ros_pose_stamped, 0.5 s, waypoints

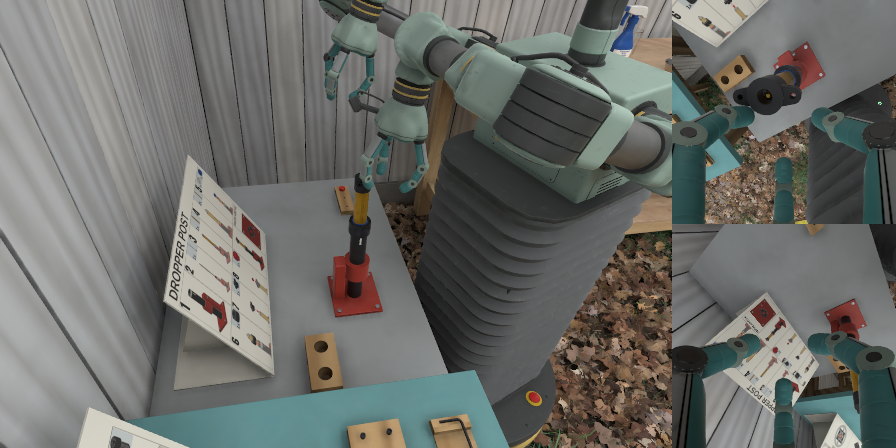R 355 -303 410, 29 -8 -95, -9 99 -10, 50, tips 0 -33 146, 29 16 146, -29 16 146. L 381 -75 336, 21 3 -98, -39 -92 -11, 60, tips 0 37 147, 34 -19 147, -33 -19 147. Base. Camera 797 452 799, -38 -65 -66, -87 49 3
right_pose: {position: {x: 0.3546, y: -0.3030, z: 0.4096}, orientation: {x: -0.050, y: 0.987, z: -0.045, w: 0.144}}
right_gripper: {position: 0.0502}
right_thumb: {thumb_x: 0.0000, thumb_y: -0.0332, thumb_z: 0.1460}
right_index: {index_x: 0.0287, index_y: 0.0164, index_z: 0.1462}
right_middle: {middle_x: -0.0287, middle_y: 0.0162, middle_z: 0.1463}
left_pose: {position: {x: 0.3811, y: -0.0746, z: 0.3359}, orientation: {x: -0.974, y: 0.202, z: -0.099, w: 0.035}}
left_gripper: {position: 0.0598}
left_thumb: {thumb_x: 0.0000, thumb_y: 0.0369, thumb_z: 0.1467}
left_index: {index_x: 0.0339, index_y: -0.0194, index_z: 0.1471}
left_middle: {middle_x: -0.0327, middle_y: -0.0189, middle_z: 0.1469}
base: {forward: 0.0000, left: 0.0000, turn_left: 0.000}

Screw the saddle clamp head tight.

right_pose: {position: {x: 0.3548, y: -0.3027, z: 0.4096}, orientation: {x: -0.050, y: 0.987, z: -0.046, w: 0.144}}
right_gripper: {position: 0.0494}
right_thumb: {thumb_x: 0.0000, thumb_y: -0.0333, thumb_z: 0.1460}
right_index: {index_x: 0.0280, index_y: 0.0165, index_z: 0.1461}
right_middle: {middle_x: -0.0279, middle_y: 0.0161, middle_z: 0.1462}
left_pose: {position: {x: 0.4195, y: -0.0983, z: 0.3594}, orientation: {x: -0.987, y: 0.158, z: -0.001, w: 0.003}}
left_gripper: {position: 0.0424}
left_thumb: {thumb_x: 0.0000, thumb_y: 0.0282, thumb_z: 0.1456}
left_index: {index_x: 0.0228, index_y: -0.0135, index_z: 0.1448}
left_middle: {middle_x: -0.0228, middle_y: -0.0131, middle_z: 0.1445}
